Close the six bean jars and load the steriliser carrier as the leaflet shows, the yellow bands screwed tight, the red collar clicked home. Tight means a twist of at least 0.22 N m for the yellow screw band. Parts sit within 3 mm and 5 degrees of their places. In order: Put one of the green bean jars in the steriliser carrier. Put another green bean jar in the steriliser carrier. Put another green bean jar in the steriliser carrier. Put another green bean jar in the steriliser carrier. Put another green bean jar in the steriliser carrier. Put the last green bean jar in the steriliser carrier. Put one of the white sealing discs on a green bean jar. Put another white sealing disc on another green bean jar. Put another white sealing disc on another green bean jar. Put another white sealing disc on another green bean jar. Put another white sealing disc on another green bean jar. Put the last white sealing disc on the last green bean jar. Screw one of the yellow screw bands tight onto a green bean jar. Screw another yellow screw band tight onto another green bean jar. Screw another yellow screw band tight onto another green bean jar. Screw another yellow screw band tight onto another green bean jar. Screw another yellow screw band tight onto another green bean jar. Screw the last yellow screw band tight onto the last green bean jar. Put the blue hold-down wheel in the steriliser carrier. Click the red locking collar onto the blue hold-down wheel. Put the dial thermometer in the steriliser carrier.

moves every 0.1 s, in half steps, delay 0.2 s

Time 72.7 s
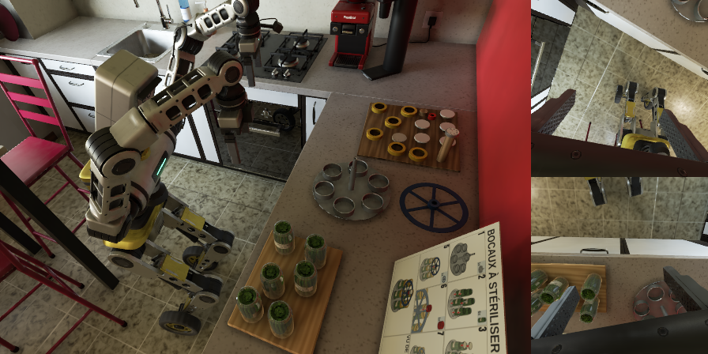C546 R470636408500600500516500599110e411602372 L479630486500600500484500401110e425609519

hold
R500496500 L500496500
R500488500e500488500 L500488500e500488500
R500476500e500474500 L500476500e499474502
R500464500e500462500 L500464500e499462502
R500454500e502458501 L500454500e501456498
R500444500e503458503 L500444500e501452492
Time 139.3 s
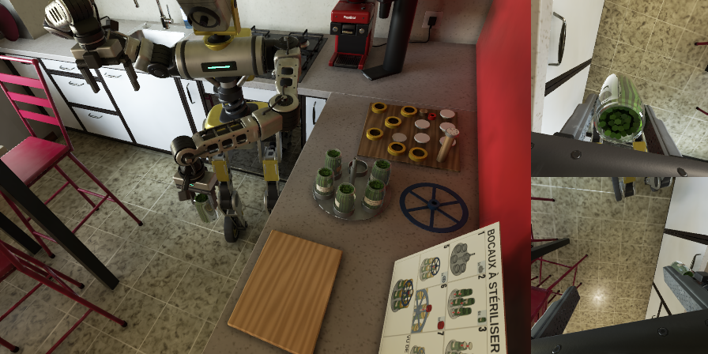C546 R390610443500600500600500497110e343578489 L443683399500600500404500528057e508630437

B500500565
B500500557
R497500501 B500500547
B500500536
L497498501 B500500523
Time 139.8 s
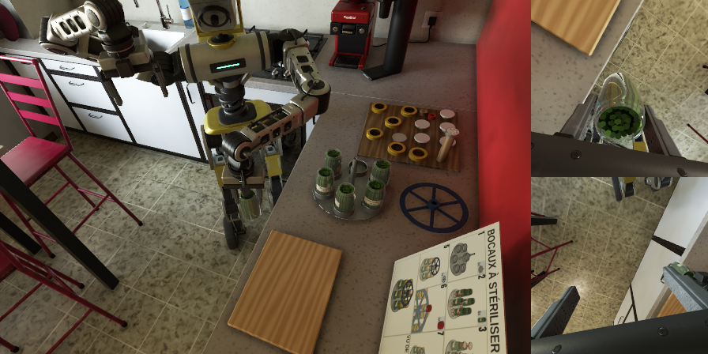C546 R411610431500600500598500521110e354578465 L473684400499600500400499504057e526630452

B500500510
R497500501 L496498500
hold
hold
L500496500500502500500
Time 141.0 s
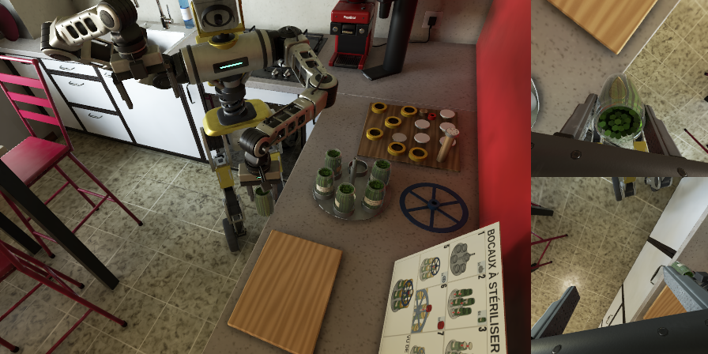C546 R416610428500600500596500527110e356578461 L480683402500600500400500499057e529630455

L540454577
L553450582
L566450578
L574450573
L583452566e582476559
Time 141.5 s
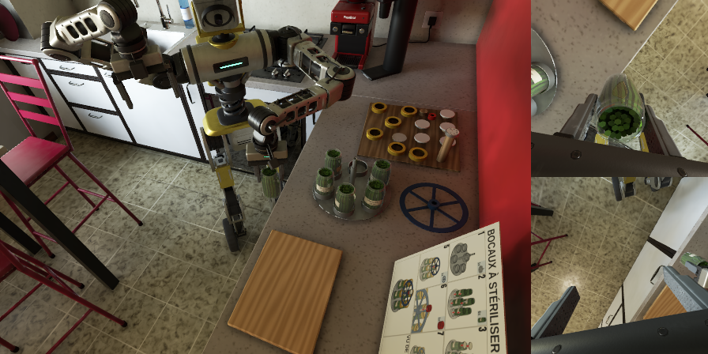C546 R416610428500600500596500527110e356578461 L489674418499600499400499499057e548627463

L591454558
L596460550
L601466545
L605478538
L610488533
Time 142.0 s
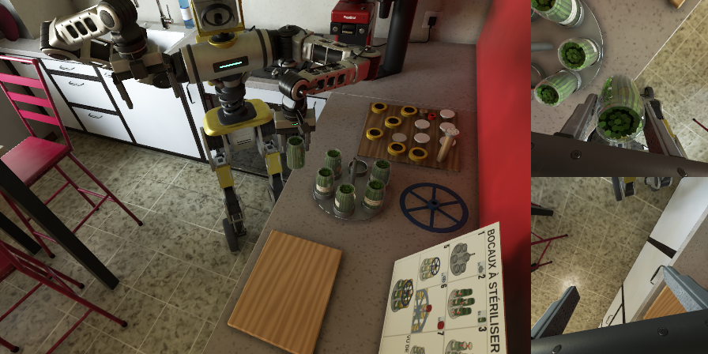C546 R416610429500600500596500527110e356578461 L512663434499600500400499499057e568623481

L611496530
L612498526
L612498521
L609496518
L596496513
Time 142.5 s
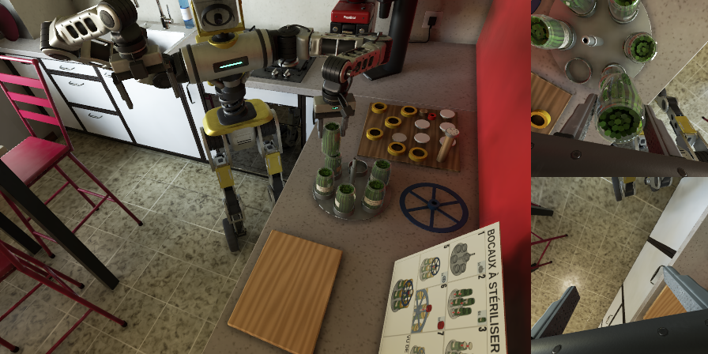C546 R416610429500600500596500527110e356578461 L541661442499600500400499500057e579624503

Re502500501 L576498509e510494539
L543498505
L514496502
hold
hold
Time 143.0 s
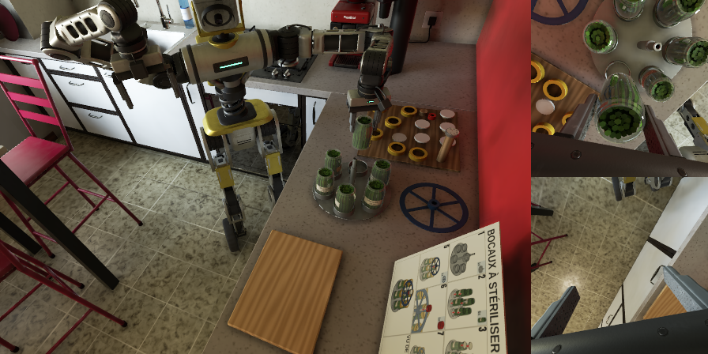C546 R416610429500600500596500527110e356578461 L560661444499600500400499499057e582623511

hold
hold
L500524500
L500552500
L501576503
L499584502
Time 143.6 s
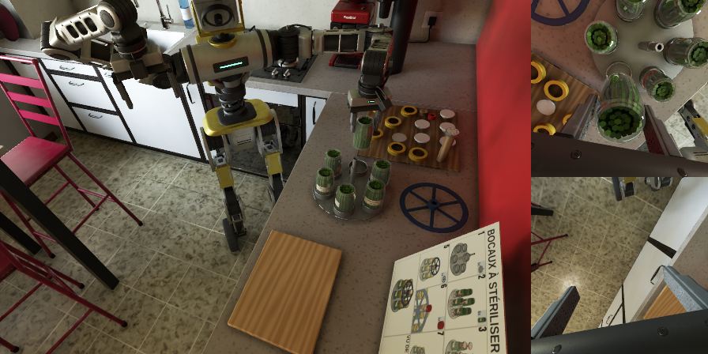C546 R416610429500600500596500527110e356578461 L560664444500600500400500499057e582625512

L499578502
L500566500
L500550500
L500538500
L500532500
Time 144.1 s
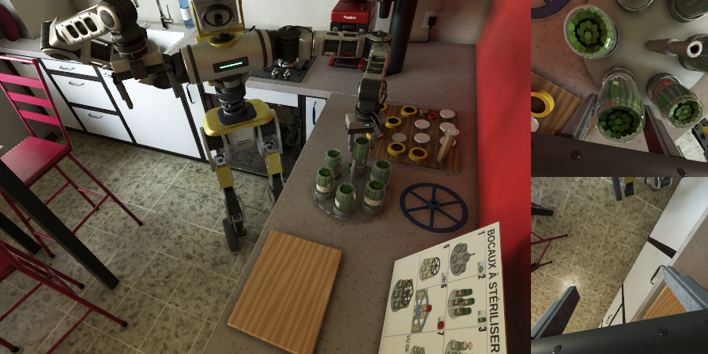C546 R416610429500600500596500527110e356578461 L560685445499600500400499499057e582631513

L500528500
L500518500
L500504500
hold
hold
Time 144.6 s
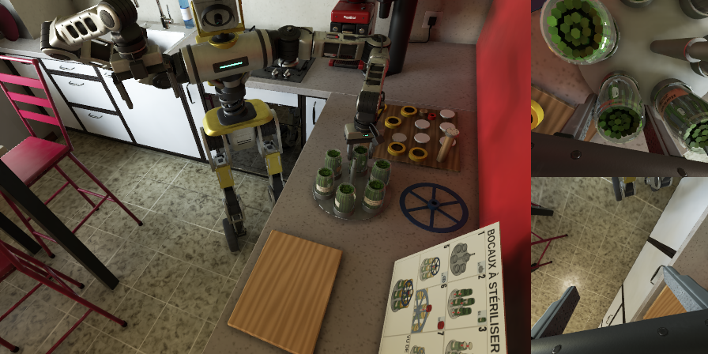C546 R416610429500600500596500527110e356578461 L560691444500600500400500499057e582632513

L499504502500500500515
hold
hold
hold
L500482500
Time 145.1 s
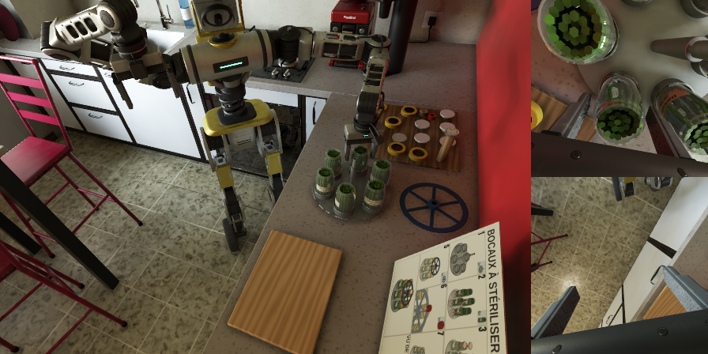C546 R416610429500600500596500527110e356578461 L560692445500600500400500499072e582632513

L500454500e503480503
L506432502500500500496
L515430510
L535448525
L563474542
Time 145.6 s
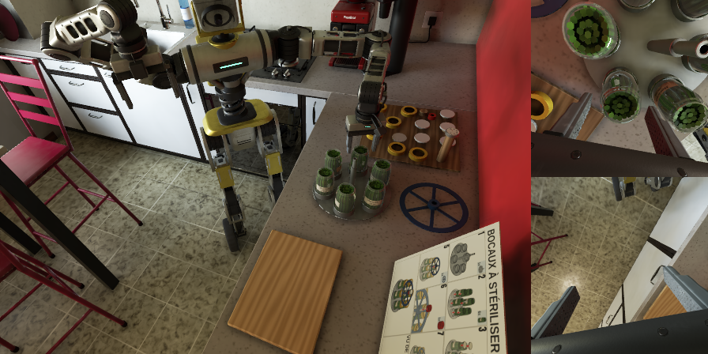C546 R416610428500600500596500527110e356578461 L563678446500600500400500499068e582628515

L582496554
L586508558
L586518558
L587524557
L586528558
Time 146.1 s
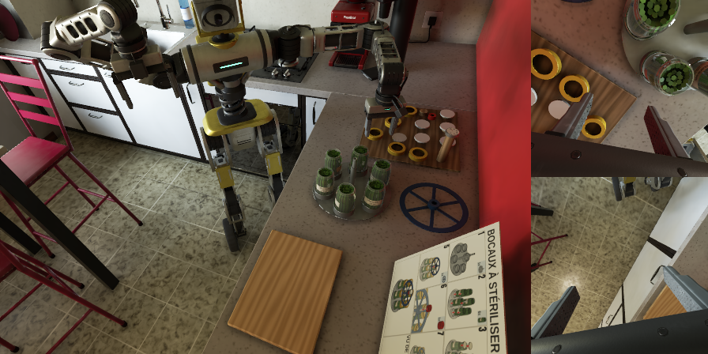C546 R416610429500600500596500527110e356578461 L582678459499600500400499499068e583626531

L586528558
L586530558501498498500
L585528556
L585528556
L585528558
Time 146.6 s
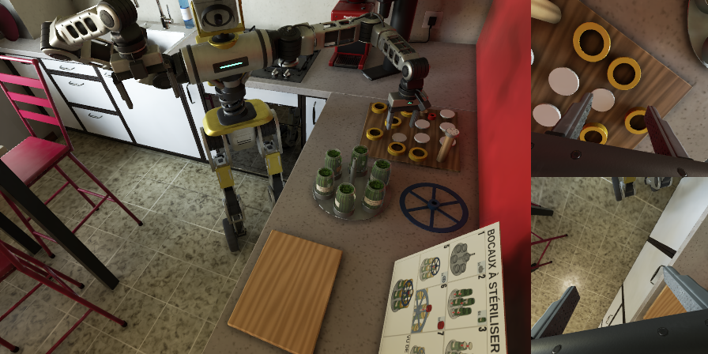C546 R416610429500600500596500527110e356578461 L607687476499600500400499499068e582625542

L586528558
L585528556
L579526551
L565522543
L544516531
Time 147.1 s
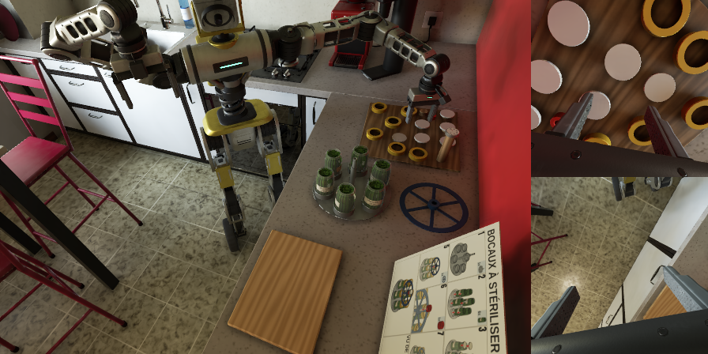C546 R416610429500600500596500527110e356578461 L629694491499600500400499499068e582625544

L520506515
hold
hold
hold
L497520503
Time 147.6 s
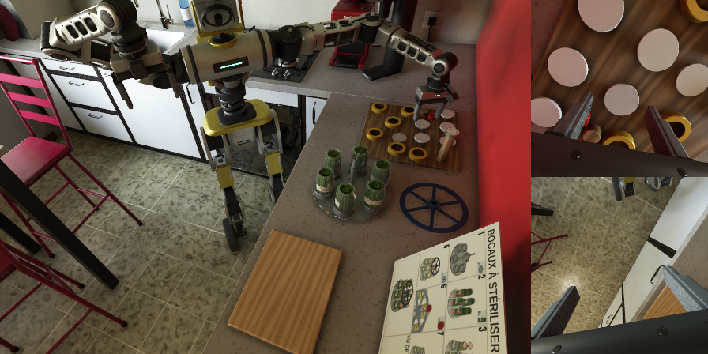C546 R416610429500600500596500527110e356578461 L633695494500600500400500499068e582625542

L493538506
L493538506
L495528502498500499500
L498514499
L500504500
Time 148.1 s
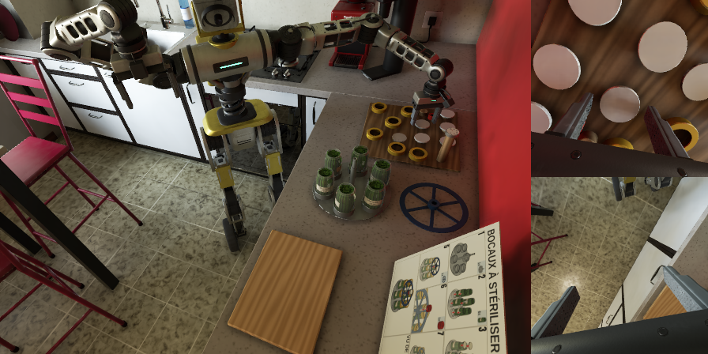C546 R416610429500600500596500527110e356578461 L631702494500600500400500499068e582626542

hold
L500500500500500500469
hold
hold
hold
hold
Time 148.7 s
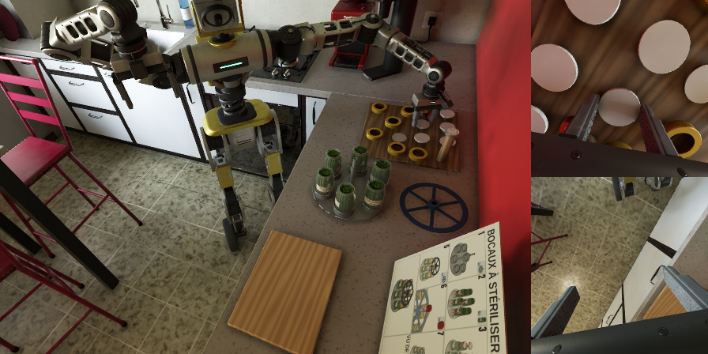C546 R416610429500600500596500527110e356578461 L631703494500600500400500499051e582626542

hold
L489476491
L476452480
L453448462
L429460446
L418466437
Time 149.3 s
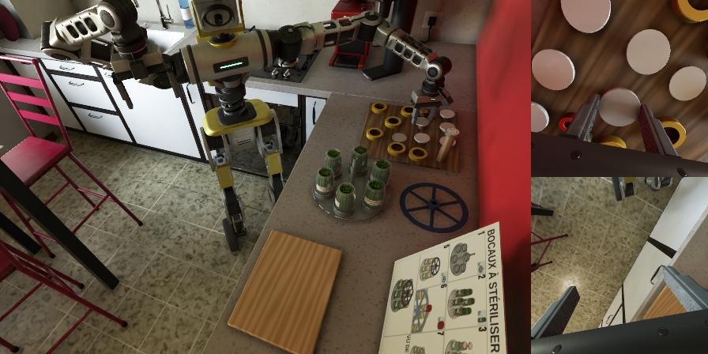C546 R416610429500600500596500527110e356578461 L626695490501600500400501499051e581624545

L417468434
L417468434
L417468434
L417468434
L417468434
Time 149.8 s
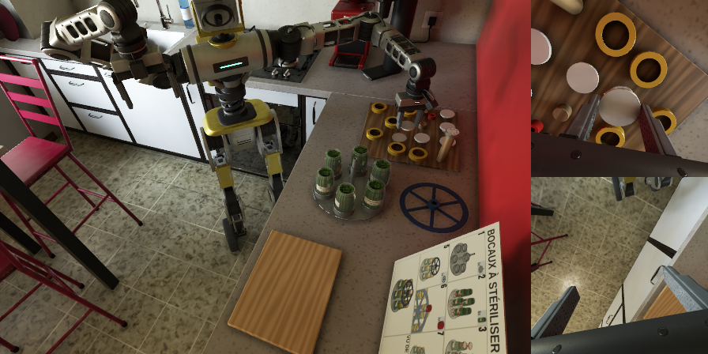C546 R416610429500600500596500527110e356578461 L604686473501600500400501498051e582625542

Re499500502 L417468434e506504448
L417468434
L417470434
L414478435
L415486433
